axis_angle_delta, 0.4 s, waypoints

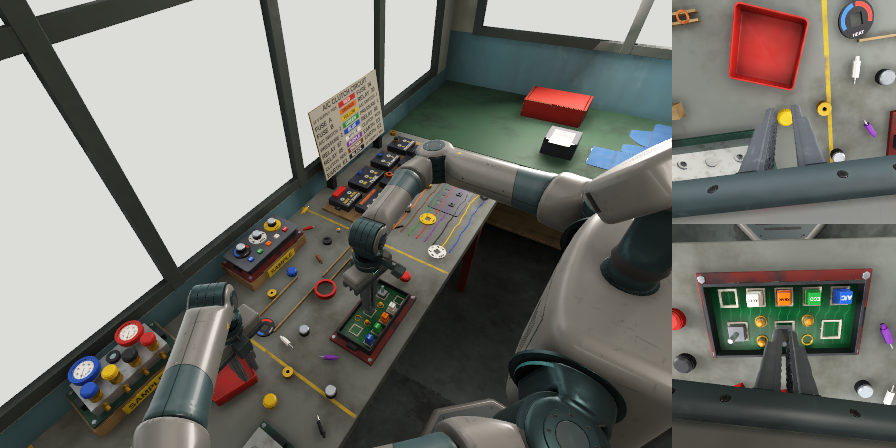R 488 -2 59, 0 0 -100, 17 98 0, 7. L 599 328 113, 0 0 -100, 0 -100 0, 20. Camera 166 483 907, 47 -56 -69, -81 -59 -7

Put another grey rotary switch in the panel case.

right position: 0.0 0.0 -1.1; gripper: 0.0
left position: 0.0 0.0 0.0; rotation: 0.99 0.08 -0.15 0.1
